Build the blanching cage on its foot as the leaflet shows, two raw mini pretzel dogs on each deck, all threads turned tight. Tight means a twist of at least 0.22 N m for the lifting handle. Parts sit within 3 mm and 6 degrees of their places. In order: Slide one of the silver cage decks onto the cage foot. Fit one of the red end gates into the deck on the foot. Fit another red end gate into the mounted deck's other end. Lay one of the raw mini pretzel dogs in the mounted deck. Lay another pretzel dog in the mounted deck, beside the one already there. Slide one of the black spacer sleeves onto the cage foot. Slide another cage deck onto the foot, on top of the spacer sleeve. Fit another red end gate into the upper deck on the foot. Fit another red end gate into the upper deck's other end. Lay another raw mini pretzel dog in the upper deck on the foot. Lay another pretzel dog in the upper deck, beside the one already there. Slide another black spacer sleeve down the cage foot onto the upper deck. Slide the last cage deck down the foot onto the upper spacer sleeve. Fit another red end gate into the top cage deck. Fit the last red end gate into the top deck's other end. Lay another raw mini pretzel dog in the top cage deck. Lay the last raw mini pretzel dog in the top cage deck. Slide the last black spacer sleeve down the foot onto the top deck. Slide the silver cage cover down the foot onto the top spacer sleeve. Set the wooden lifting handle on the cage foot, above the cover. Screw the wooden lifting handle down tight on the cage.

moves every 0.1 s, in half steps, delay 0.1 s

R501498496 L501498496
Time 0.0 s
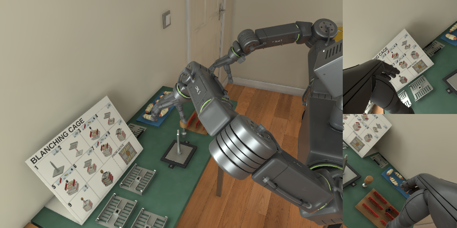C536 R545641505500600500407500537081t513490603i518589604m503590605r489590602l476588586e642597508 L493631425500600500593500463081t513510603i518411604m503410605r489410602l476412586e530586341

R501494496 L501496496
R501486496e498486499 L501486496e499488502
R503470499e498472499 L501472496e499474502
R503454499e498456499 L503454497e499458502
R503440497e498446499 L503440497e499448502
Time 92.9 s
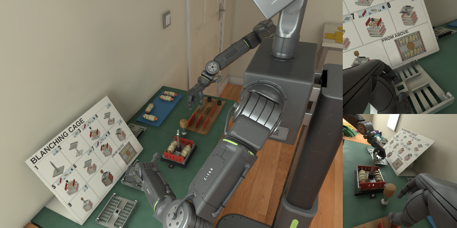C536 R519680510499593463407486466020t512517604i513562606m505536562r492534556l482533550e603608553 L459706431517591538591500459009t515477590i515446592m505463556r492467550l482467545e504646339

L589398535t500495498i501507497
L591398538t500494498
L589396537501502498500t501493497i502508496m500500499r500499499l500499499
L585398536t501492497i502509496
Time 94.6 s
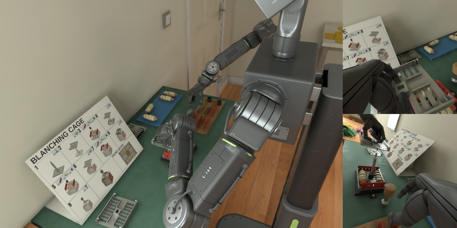C536 R519680510499593464407486466020t512517604i513562606m505536562r492534556l482533550e603608553 L491674451518591538591499458009t515477591i515447592m505463553r492464547l482465543e503652350

L539506569e491524581
L526510544e488508549
L514516521e493502523
L506516506e500502506
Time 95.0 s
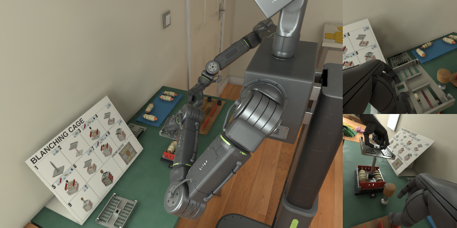C536 R519681510499593463407486466020t512517604i513562606m505536562r492534556l482533550e603608553 L497675464518591538591499459009t515477591i515447592m505463553r492464547l482465543e503658364

L503516499e503502497
L501512496e503502497
Le501500498
hold
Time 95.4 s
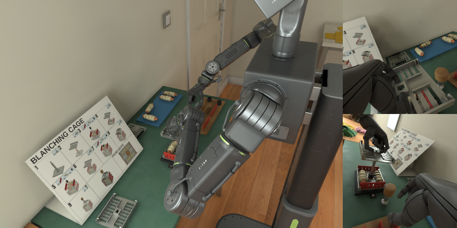C536 R519680510499593463407486466020t512517604i513562606m505536562r492534556l482533550e603608552 L498678465518591538591499459009t515477591i515447592m505463553r492464547l482465543e503658365

hold
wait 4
L499498496
hold
hold
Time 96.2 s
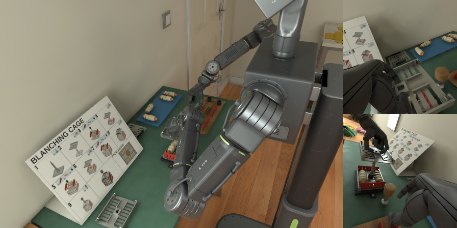C536 R519681510499593463407486466020t512517604i513562606m505536562r492534556l482533550e603608552 L498678464518591538591500459009t515477591i515447592m505463553r492464547l482465543e503658365

hold
hold
L503516499
L503536499t502492497
L503562499
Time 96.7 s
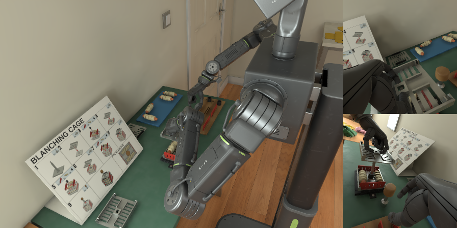C536 R519681510499593463407486466020t512517604i513562606m505536562r492534556l482533550e603608552 L498679464518591538591499459009t515477591i515447592m505463553r492464547l482465543e503658364

L501578498
L501588496e526514485
L501588496e525512489
L503576497e519510494
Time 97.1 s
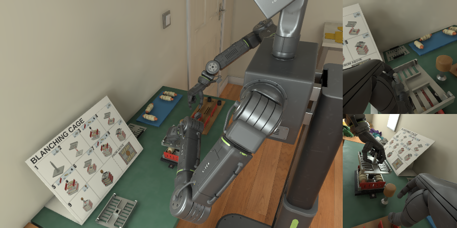C536 R519680510499593463407486466020t512517604i513562606m505536562r492534556l482533550e603608553 L498691465518591538591499459009t516477591i515447592m505463553r492464547l482465543e507660363

L501556496
L503534497
hold
hold
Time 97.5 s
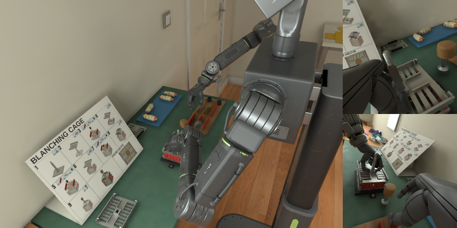C536 R519681510499593463407486466020t512517604i513562606m505536562r492534556l482533550e603608552 L498700464518591538591499459009t516477591i515447592m505463553r492464547l482465543e509662362

hold
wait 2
Rt500497501i500504501m500500504
Rt500489501i502512501m499503518
Rt501480500i505521500m499521536
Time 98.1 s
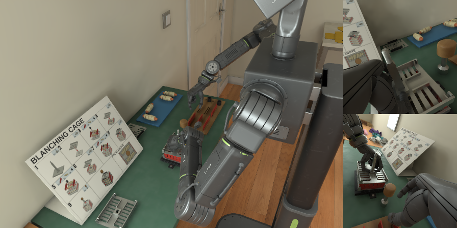C536 R519681510499593463407486466023t512515605i513565606m505536565r492534556l482533550e603608552 L498701464518591538591500459009t516477591i515447592m505463553r492464547l482465543e509662362

Rt501477498i504519498m499541536
Ri502514497m501548523
Rt500491498i503506498m501530507
Rm501517500
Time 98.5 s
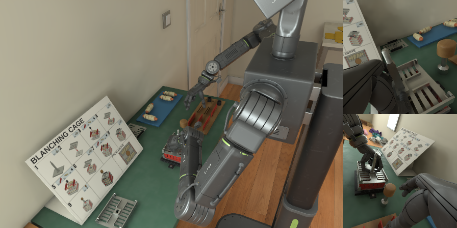C536 R519681510499593463407486466078t513491604i517585606m504580606r492534556l482533550e603608552 L498701464518591538591500459009t516477591i515447592m505463553r492464547l482465543e509662362

hold
Rm500504500
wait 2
R526508525503514499500t500504501i501501500m500498500 Lt501493497i501508496
R548516551506528496500t500511501i501495500m500493500 L501496498t500497499i500504499
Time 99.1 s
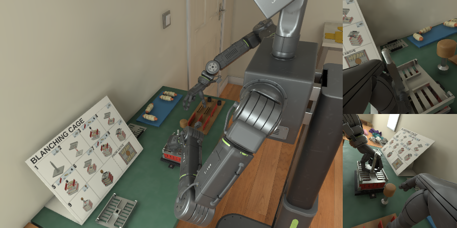C536 R519681510499593463407486466081t513489603i519586605m505590605r492534556l482533550e603608552 L498701464518591538591500459009t516477591i515447592m505463553r492464547l482465543e509662362

R571524573506542494500t500516501i500490500m500488500 Lt500501500i500499500
R575524579507548492500t500513500i500490499m500488500 L503492499
R576524577507552492500t500511500i500490499m500488500 L503484499t500502500i500498500
R570524577507552492500t500513500i500489500m500488500 L499474496t500503500i500498499
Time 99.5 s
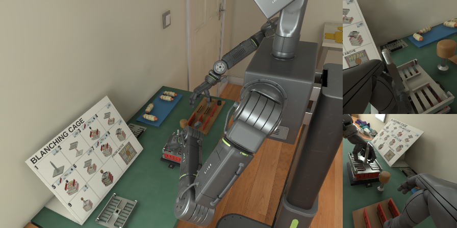C536 R527684520495594466402489483060t513504605i520576605m505579605r492534556l482533550e613606551 L498700464518591538591499459011t516478591i515445592m505463553r492464547l482465543e509662362

R568524577507552492500t500515500i500487500m500488500 L494462487t500504500i500497500
R565522578506552489500t500512500i500488500m500488500 L486454472499500502500t499503500i499495500m500501504r500500503l500500502
R566522580506552489500t500510500i500488500m500488500 L468452450501504504500i499496500m500500505r500501503l500501503
R567524585504552489500t500503500i500495500m500490500 L447454422499508508500t498501500m500500506r500502506l500502505
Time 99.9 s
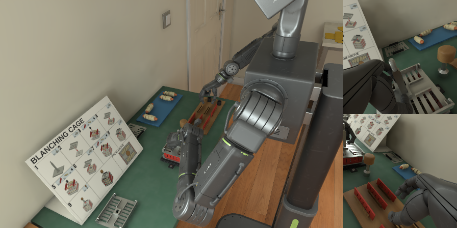C536 R538688532491595471401494511030t513520605i520562605m505564605r492534556l482533550e624603547 L497695463517591538591500459016t516481591i515442592m505463554r492464548l482465543e508661360

R564524582503548490500t500503500i500495500m500495500 L428458405501514511500m500500505r500501503e463418402
R556522573502540492500i500499500m500499500 L418460396500516513500m500500504r500500503l500500502
R540516551502528494500t500505498i500496499m500499499r500500498l500500499 L412460394499518515500r500500502l501500501
Rt500501500i500499500m500499500r499500500l500500501 L412460394499518515500l501500501
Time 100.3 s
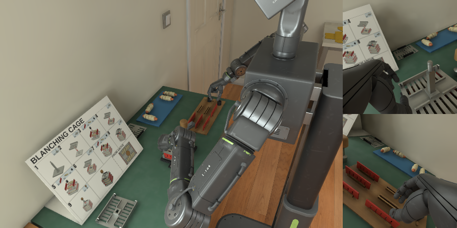C536 R548692545489596475407499537018t513524605i520555605m505555605r492534556l482533550e630602544 L487689451515592537589504454018t514482591i514439592m505463561r492466553l482467548e503650347

Rt500504499i500498500m500497500r500500499l500500499 L412462396499518515500m500500501r500500502l500500501
Rt500504500i500498500m500497500r500500498l500500498 L413464398500516513500l500500501
Rt500500501i500499500m500499500r500500501l500500501 L421472407501512511500r500500501l500500501
Rt500497501i500501500m500501500l500500501 L433478421501508509500
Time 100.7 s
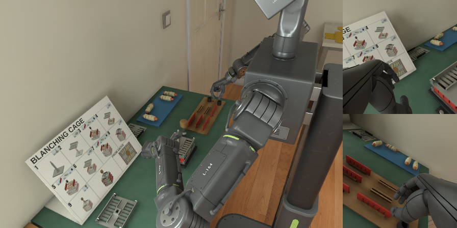C536 R550693549489597476410500543011t513529604i520552605m505552605r492534554l482533549e632602544 L474683435511593536583511446019t514482591i514439592m505463562r492466555l482467549e501634332

L457486446
hold
L491496489
hold
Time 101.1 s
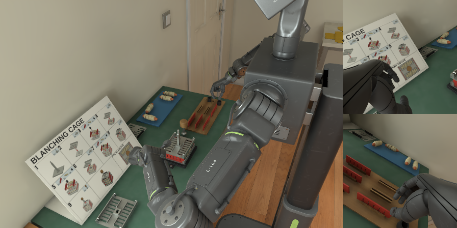C536 R550693549489597477410500543015t513526605i520553605m505553605r491534556l482533550e632602544 L465680425509593536581514443019t514482591i514439592m505463562r492466555l482467550e502624326

L501500498
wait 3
L503500499
hold
L504500499500502500500
L503500499
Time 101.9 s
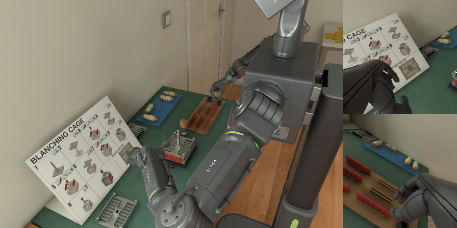C536 R550693549489597477410500543015t513526605i520553605m505553605r491534556l482533550e632602544 L464680424509593536581514443019t514482591i514439592m505463562r492466555l482467550e502624326

hold
hold
hold
R491520476
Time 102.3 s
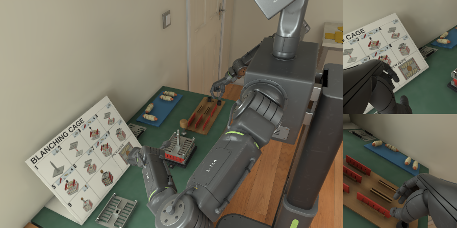C536 R550693549489597477410500543015t513526605i520553605m505553605r491534556l482533550e632602544 L465680424510593536580514442019t514482591i514439592m505463562r492466555l482467550e502624326

R483540457
R479550449
R481548456502502501500
R490542474
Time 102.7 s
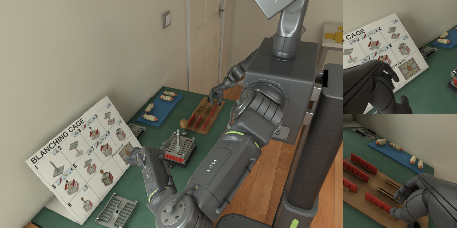C536 R548699543489597476410501543015t513526605i520553605m505553605r491534556l482533550e628604546 L465680424509593536580514442019t514482591i514439592m505463562r492466555l482467550e502624326

R495536484
R498524493499500502500
hold
hold
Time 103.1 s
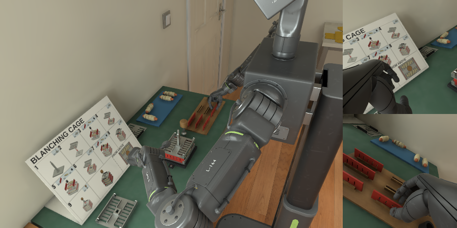C536 R547704541489597477410500543015t513526605i520553605m505553605r491534556l482533550e620605549 L465681424510593536580514442019t514482591i514439592m505463562r492466555l482467550e502624326

hold
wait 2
R503498499t500504500i500498500m500498500
Rt500506500i500496500m500495500
Rt500506500i500496500
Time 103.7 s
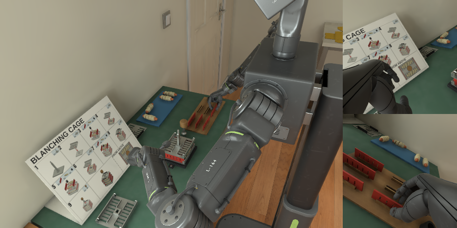C536 R547705541489597477410500543014t513526605i520553605m505553605r491534556l482533550e619605549 L465681424510593536580514442019t514482591i514439592m505463562r492466555l482467550e502624326

Rt500506500i500496500m500495500
Rt500506500i500496500m500495500
Ri500495500m500495500
R501496498t500501499i500495500m501500500
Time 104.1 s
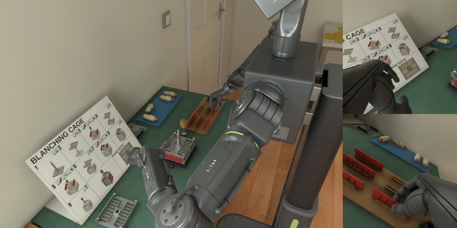C536 R547704541489597477410500543002t513533605i520548605m505547605r491534556l482533550e620605549 L465681424510593536580514442019t514482591i514439592m505463562r492466555l482467550e502624326

R500482500t500505498i500499499m500499499
R499464497500496500500t501510497i499498499m500497498r500500498l500500499
R488442486500484500500i499499499l501500498
R476424471500470500500i499497499r500500497
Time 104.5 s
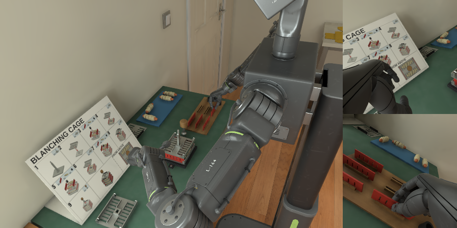C536 R547703541489597477410500543000t513534605i520546605m505546605r491534555l482533550e622605548 L465681424510593536580514442019t514482591i514439592m505463562r492466555l482467550e502624326

R459416445499454502500l501500498
R445414417499438502500m499496498r500500498l500500498
R434420392499426502500
R428428378500418500500r500500498l500501499
